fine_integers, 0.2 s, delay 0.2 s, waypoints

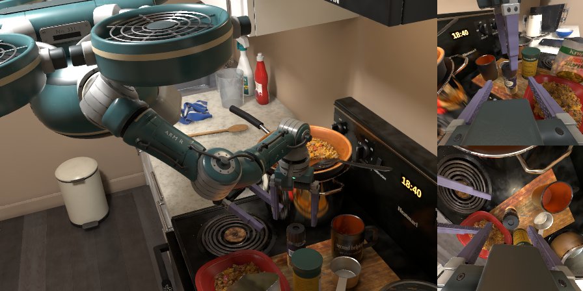R 378 -230 172, 0 0 -100, 76 -64 0, 80. L 335 -169 144, 53 -76 -37, -82 -57 0, 80. Camera 6 -1048 901, 21 84 -50, 95 -30 -9
37829,-23027,17157,-28460,-13243,9,8000,33542,-16936,14361,19930,-10404,13461,8000

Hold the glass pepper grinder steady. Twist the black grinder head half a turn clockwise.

37787,-23030,17061,-28535,-13074,-51,8000,33523,-16945,14296,19907,-10442,13471,8000
